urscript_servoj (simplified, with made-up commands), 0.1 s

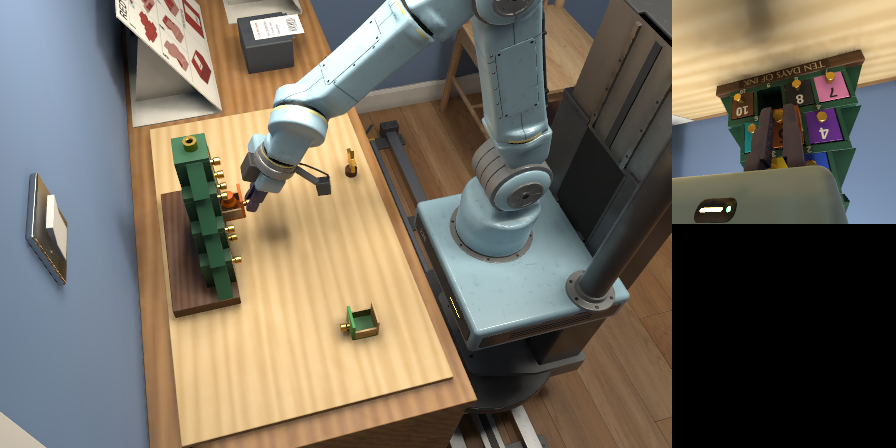R joints 1 11 -3 122 0 23 -11, 526 -23 920, 46 -1 -89, 4 100 1, 11. Torso joints 381. Camera 552 618 1678, -16 -59 -79, -97 25 0
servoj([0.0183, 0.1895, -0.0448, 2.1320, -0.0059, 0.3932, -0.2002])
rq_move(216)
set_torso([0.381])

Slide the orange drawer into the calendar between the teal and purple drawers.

servoj([0.0202, 0.2007, -0.0436, 2.1163, -0.0052, 0.3967, -0.2025])
rq_move(255)
